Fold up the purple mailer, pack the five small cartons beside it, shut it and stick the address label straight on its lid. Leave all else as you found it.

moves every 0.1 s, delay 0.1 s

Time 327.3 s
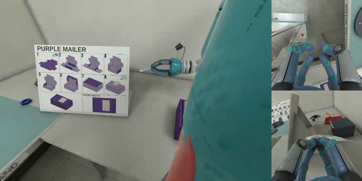C539 R522555365403511523522584550000t500494623i507500623m500506622r493500622e576477353 L425555228494600504403495478022t500518623i517500623m500482623r483500623e393449188 E444538

R527495458500486501500m501486491r513498493e514497494
R524495461500487501500m501486491r513498492
R515496475500492500500m501486491r513498492
R506498492m501486491r513498492
Rm501486491r513498493
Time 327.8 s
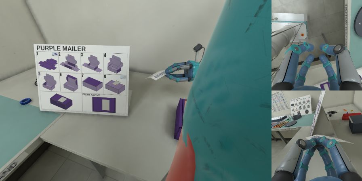C539 R533553347401511504512584553000t500494623i507500623m500506622r493500623e582475351 L424554228494600504403495478022t500518623i517500623m500482623r483500623e393449188 E444538

Rm501486491r513498493
R500499500m501486491r513498493
Rm501486491r513498492
Rm501486491r513498492 B500501498
Rm501486491r513498492 L501499500 B500501494
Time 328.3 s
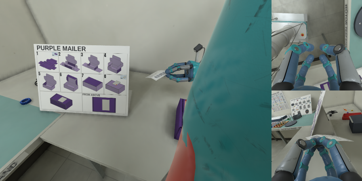C539 R533553347401511503512584553000t500494623i507500623m500506622r493500623e582475351 L424554228494600504403495478022t500518623i517500623m500482623r483500623e393449188 E444538

Rm502486491r513498493 B500501488
Rm502486491r513498493 B500500481
Rm502486491r512498493 B500500474
R502499500m502486491r513498492 B500499469
Rt501513491m502486491r513498492 B500498463
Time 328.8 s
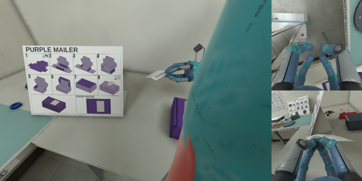C539 R533553347401511503511584553000t500494623i507500623m500506622r493500623e581475352 L425554228494600504403495478022t500518623i517500623m500482623r483500623e394449187 E444538

Rm502486491r512498493 B500498456
Rm502486491r512498493 L500499500 B501497450
Rt501513492m502486491r512498493 B501495445
R500499500t501513492m502486491r512498493 L500499501 B500494440
Rt501513492m502486491r512497493 B500493434
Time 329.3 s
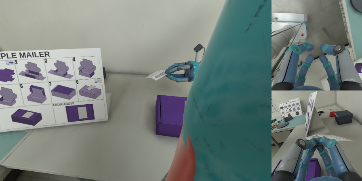C539 R533553347401511504512584553000t500494623i507500623m500506622r493500623e579475352 L425554228494600504403495478022t500518623i517500623m500482623r483500623e394449186 E444538

R502498499t501513492m502486491r512497493 B501491431
R501499500t501513492m502486491r512497493 B501489428
Rt501513492m502486491r512497493 L500499501 B501488426
Rt501513492m502486491r512497493 B501486423
Rt501513492m502486491r512497493 B502484421
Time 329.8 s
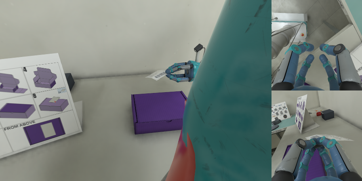C539 R533553347401511503512584553000t500494623i507500623m500506622r493500623e578475353 L425554228494600504403495478022t500518623i517500623m500482623r483500623e395449185 E444538

Rt501513492m502486491r512497493 L500499501 B502481422
Rt501513492m502486491r512497493 B502480421
Rt501513492m502486491r512497493 B502478420
Rt501513492m502486491r512497493 B502475427
R499499501t501513492m502486491r512497493 L500499500 B501473427
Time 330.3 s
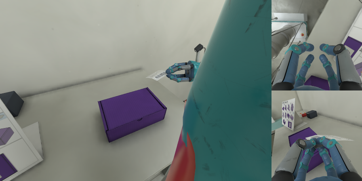C539 R533553347401511504511584553000t500494623i507500623m500506622r493500623e579475353 L425554228494600504403495478022t500518623i517500623m500482623r483500623e394449185 E444538

Rt501513492m502486491r512497493 B501472424
Rt501513492m502486491r512497493 B500469425
Rt501513492m502486491r512497493 B500466432
Rt501513492m502486491r512497493 B500464434
Rt501514492m502486491r512497493 B499462437
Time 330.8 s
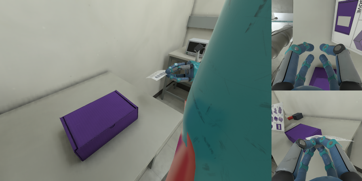C539 R533553347401511504512584553000t500494623i507500623m500506622r493500623e578475353 L425554228494600504403495478022t500518623i517500623m500482623r483500623e395449185 E444538

Rt501514491m502486491r512497493 B499460441
Rt501514491m502486491r512497493 B498458444
Rt501514491m502486491r512497493 B498456449
Rt501513491m502486491r512497493 B498454452
Rt501514491m502486491r511497493 B498452452
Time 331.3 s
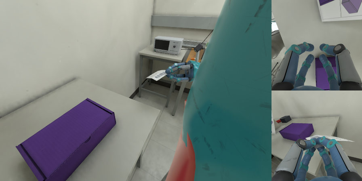C539 R533553347401511503511584553000t500494623i507500623m500506622r493500623e580475352 L425554228494600504403495478022t500518623i517500623m500482623r483500623e394449186 E444538

Rt501514491m502486491r511497493 B499450454
Rt501514491m502486491r511497493 B500449449
R502499500t501513492m502487492r511497494 B501448447
Rt501514492m502487492r511497494 B504447457
Rt501514492m502487492r511497494 B506446463
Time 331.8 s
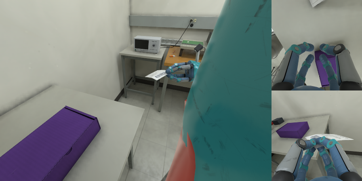C539 R533553348401511503511584553000t500494623i507500623m500506622r492500622e579475352 L425554228494600504403495478022t500518623i517500623m500482623r483500623e394449186 E444538

Rt501514491m502487491r511496494 B507445482
R498499501t501514491m502486492r511496494 B507444501
R498498499t501514491m502486492r511496494 B506444502
Rt501514491m502486492r511496494 L502498498 B505444505
Rt501514491m502486491r511496494
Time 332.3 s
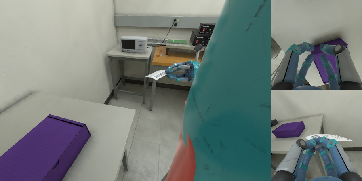C539 R533553348401512504512584553000t500495623i507500623m500506623r492500622e583475351 L425554228494600504403495478022t500518623i517500623m500482623r483500623e394449189 E444538

Rt501514491m502486491r511496494
Rt501514491m502486491r511496494
Rt501514491m502486491r511496494
Rt501514491m502486491r511496494 L501499500
Rt501514491m502486491r511496494
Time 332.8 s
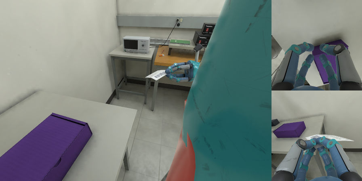C539 R533553348401511503511584553000t500495623i507500623m500506622r492500622e582475351 L425554228494600504403495478022t500518623i517500623m500482623r483500623e393449188 E444538

Rt501514491m502487491r511496494
Rt501514491m502487492r511496495
Rt501514491m502487492r511496495
Rt501514491m502486492r511496494 B500500500
Rt501514491m503486492r511496494 E509501
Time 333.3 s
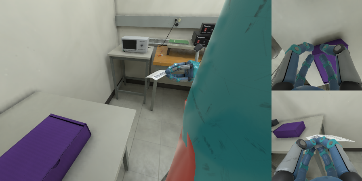C539 R533553348401511504511584553000t500495623i507500623m500507622r492500623e582475351 L425554228494600504403495478022t500518623i517500623m500482623r483500623e393449189 E444538

Rt501514491m503486492r511496494 E533503
R496498500500499501500t501514491m503486492r511496494 L500499496500499500500 E566507
Rt501514491m503486492r511496494 E599511
R499499500t501514491m503486492r511496494 L500499499 E623514
R504499497t501514491m503486491r511496494 L503498499 E634515
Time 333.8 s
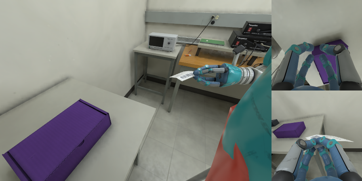C541 R565552333406511531526584548000t500495623i507500623m500506623r492500623e614474321 L427553249495600505400495506022t500518623i517500623m500482623r483500623e386448219 E461540

R504499497i483500489m500487491r510500494 L503498500 E630515
R502499499500501500500 E611513
R500499500t500513490 L500499502500501500500 E579509
Ri484500489
Rm500488492r509500494
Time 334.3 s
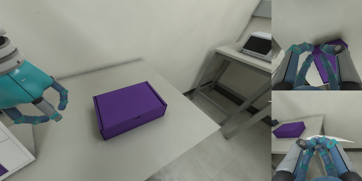C544 R612551278440511579549584525000t500495623i507500623m500506622r492500623e646473241 L451552286499600507422495562022t500518623i517500623m500482623r483500623e401447285 E495544

hold
Rt500512491i485500490r509500495
hold
Rr508500495
hold
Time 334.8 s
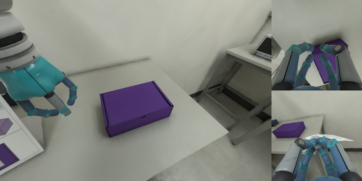C545 R614551273444511582550584523000t500494622i507500623m500506622r492500622e646473235 L454552288499600507425495565022t500518623i517500623m500482623r483500623e403447289 E497544

R491499503500497500500 L504499503500499499500
R472500510500492500500r509500496 L513498511500497497500
R457500517500488500500t500513492i484500490 L520498517500496496500
R452500519500486500500 L522499520500496496500
R452500519500486500500 L523499519500496495500
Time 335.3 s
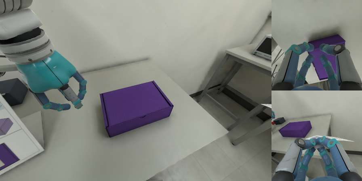C545 R601551278434511574546584529000t500494622i507500623m500506622r492500622e645474238 L460552293503600507422498562022t500518623i517500623m500482623r483500623e405448290 E497544

R452501518500486500500i483500490r510500495e493509523 L523498519500495495500
R452501518500486500500 L522498519500495495500
R452500518500486500500m500487493 L522499519500496495500
R452500519500486500500t501514492m503487493r510496495 L522499518500496495500
R452500519500486500500t501514492i482500489m503487492r510496495 L521499518500496496500
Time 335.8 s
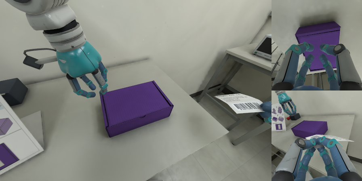C545 R575552288417511555537584540000t500494622i507500623m500506622r492500622e642478249 L472552304511599507417505555022t500518623i517500623m500482623r483500623e410451293 E497544

R453501518500487499500t501514492m503487492r510496495 L520500518500496496500
R452501518500487499500t501514491m503487492r510496495e480511533 L521501518500497496500e513508504
R453501518500487500500t501514491m503487492r510496495e477511535 L520502516500497496500e515508505
R453502519500488500500t501514491m503487492r510496495e474512534 L520502516500497496500
R454504518500490500500t501514491m503487492r510496495e472512532 L519502516500497497500
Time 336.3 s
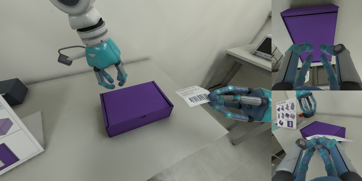C545 R549554298406511533526584548000t500495623i507500623m500507622r492500623e632484266 L483553313518598507414512550022t500518623i517500623m500482623r483500623e417456295 E497544

R453504517500490500500t501514491m503487492r510496495e469512531 L518503516500497497500
R454505517500491500500t501514491m503487492r510496494 L518504515500497497500
R454507517500493500500t501514491m503487492r510496494 L518504515500498497500
R454507517500494500500t501514491m503487492r510496495 L518504515500498498500
R454508517500494499500t501514491m503487492r510496495 L518504515500497498500
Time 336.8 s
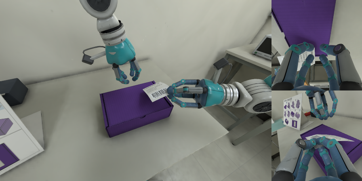C545 R523557308402510517518584551000t500495623i507500623m500507622r492500622e616491281 L494556322522597508412517545022t500518623i517500623m500482623r483500623e424463296 E497544

R463506513501496499500t501514491m503487492r510496495 L515503512501498498500
R481502506501498500500t501514491m503487492r510495495
Rt501514491m503487492r510495495
Rt501514491m503487492r510495495 L501498499
Rt501514491m503487492r510495494
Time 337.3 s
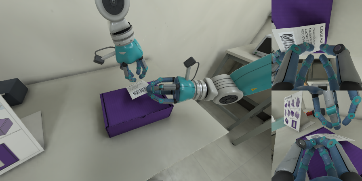C545 R511560312401511511515584553000t500495623i507500623m500507622r492500623e603496288 L498557326524597509412518544022t500518623i517500623m500482623r483500623e429468296 E497544

Rt501514491m503487492r510495494
R501501499498500499500t501514491m503487492r510495495 L500504499
R502505498495500498500t501514491m503487492r510495495 L499514500
R502507499493500497500t501514491m503487492r510495495 L499522501
R501507500493500497500t501514491m503487492r510495495 L499523501
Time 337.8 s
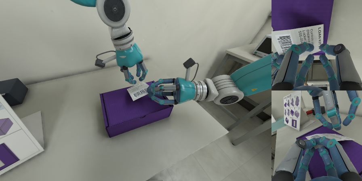C545 R512562312401513511517586548000t500495623i507500623m500507622r492500623e603496288 L498561327524597509412518544022t500518623i517500623m500482623r483500623e429470296 E497544

R500505500494500498500t501514491m503487492r510495495 L499520500
R499502500496500499500t501514491m503487492r510495495 L500516499e507511499
R499500501498500499500t501514491m503487492r510495495 L500512499
R500500501t501514491m503487492r510495495 L500509499500500500500
R500500500t501514491m503487492r510495494 L500507499
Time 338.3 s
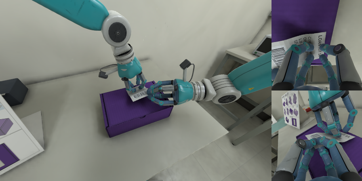C545 R512564313402517510520589541000t500495623i507500623m500507622r492500623e601495289 L498571327524597509412518544022t500518623i517500623m500482623r483500623e432478296 E497544

Rt501514491m503487492r510495494 L500504499
Rt501514491m503487493r510495495 L500502500
Rt501514491m503487492r510495495
Rt501514491m503487492r509495495 L500501499i501500500
Rt501514491m503487492r510495495 Lr499500500
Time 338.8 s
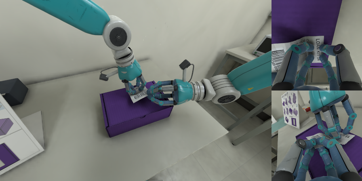C545 R512564313402517510520589541000t500495623i507500623m500507622r492500623e600496290 L498573327524597509412518544021t500516623i517500623m500482623r483500623e432480295 E497544

Rt501514491m503487492r510495495 Lt500502501
Rt501514491m503487492r510495495 L500501499499500503500
Rt501514491m503487492r510495495 L501502499497500509500t500503501i502500501
Rt501514491m503487492r510495495 L502503500495500513500
Rt501514491m503487492r510495495 L503503500494500515500t500504501
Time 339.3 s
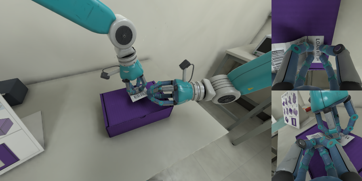C545 R512564313402517510520589541000t500495623i507500623m500507622r492500623e600496289 L499573327516598506411512543020t500516622i517500623m500483623r483500623e435480295 E497544

Rt501514491m503487492r509495495 L502503499495500512500
Rt501514491m503486492r509495495 L500502498498500506500
Rt501514491m503486492r509495495 Lt500503502
Rt501514491m503486492r509495495 Li502500501
Rt501514491m503486492r509495495
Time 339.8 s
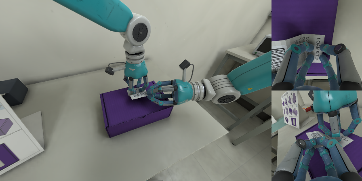C545 R511565313402517510520589541000t500495623i506500623m500507622r492500623e600496289 L499574327503600501410502543021t500518623i517500623m500483623r483500623e445482293 E497544

Rt501514491m503487492r509495495 Lt500503501m500499500
Rt501514491m503486492r509495495 L499502499
Rt501514491m503486492r509495495 Lm500498501
Rt501514491m503486492r509495495 Li503500501
R501498500500499500500t501514491m503486492r509495495 L499502499500499500500t500503501
